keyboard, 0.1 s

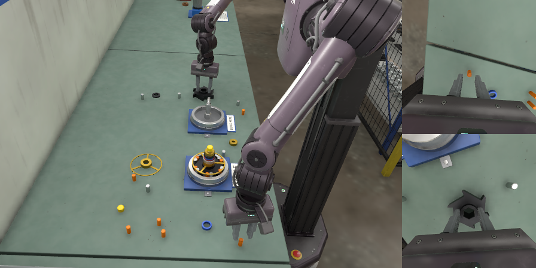R 47 730 1226, 0 100 0, -98 0 20, 40. L 141 713 492, 0 100 0, -99 0 -17, 27. Base. Camera 762, 3 62 78, 100 -5 0

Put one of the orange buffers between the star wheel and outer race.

R> r16 s2 x10
